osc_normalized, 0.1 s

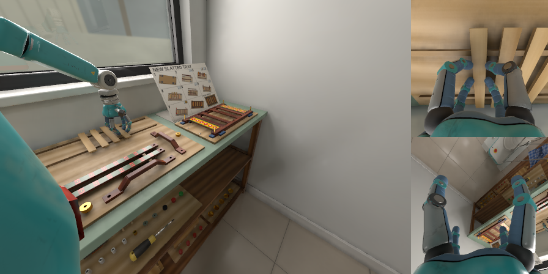R 444 -61 394, 0 0 -100, 0 100 0, 126, tips 0 -73 123, 72 0 123, 0 72 123, -72 0 123. L 292 707 29, -1 0 -100, -70 -71 1, 33, tips 0 22 123, 24 0 123, 0 -23 123, -23 0 123. Base. Head 42 32. Camera 143 60 331, 63 57 -53, 67 -74 0

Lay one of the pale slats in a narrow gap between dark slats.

[0.000, 0.000, 0.000, 0.000, 0.000, 0.000, -1.00, 0.000, 0.000, 0.000, 0.000, 0.000, 0.000, 0.000, 0.000, 0.000, 0.000, 0.000, 0.000, -0.001, -0.003, 0.007, 0.000, 0.000, 0.000, 0.79, 0.000, 0.000, 0.000, 0.000, 0.000, 0.000, 0.000, 0.000, 0.000, 0.000, 0.000, 0.000, 0.000, 0.000, 0.000, 0.000, 0.000]
